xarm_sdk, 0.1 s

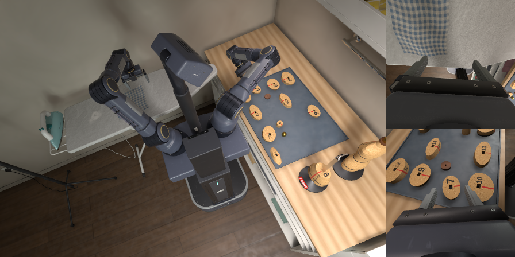R 327 -457 69, -72 -26 -64, -34 94 0, 68. L 442 221 301, 0 0 -100, 0 -100 0, 110. Base. Camera -507 -2 1260, 48 1 -87, -31 -93 -19
right.set_servo_cartesian([326.5, -456.7, 69.3, -179.7, -50.2, -160.4])
right.set_gripper_position(523)
left.set_servo_cartesian([442.5, 220.9, 301.5, -179.9, 0.1, 0.0])
left.set_gripper_position(850)
base.move(0.0, 0.0, 0.0)

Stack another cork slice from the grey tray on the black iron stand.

right.set_servo_cartesian([317.1, -459.0, 61.4, -179.7, -50.2, -160.3])
left.set_servo_cartesian([442.6, 220.8, 301.4, -180.0, 0.0, 0.0])
